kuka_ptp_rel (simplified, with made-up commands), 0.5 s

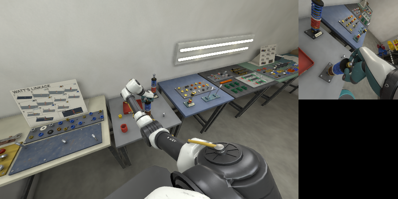R joints 42 1 61 -37 -103 86, 556 -341 246, 0 1 -100, -8 -100 -1, 16, tips 17 25 107, 17 69 108, 6 43 74, -10 40 66, -21 39 60. Torso joints 438. Base. Head -32 43. Camera 64 -47 807, 62 -39 -68, -53 -85 0

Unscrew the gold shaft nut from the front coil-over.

PTP_REL {A1 0.90, A2 -0.17, A3 -1.83, A4 -0.45, A5 -0.83, A6 2.54}
GRIP(15.9)
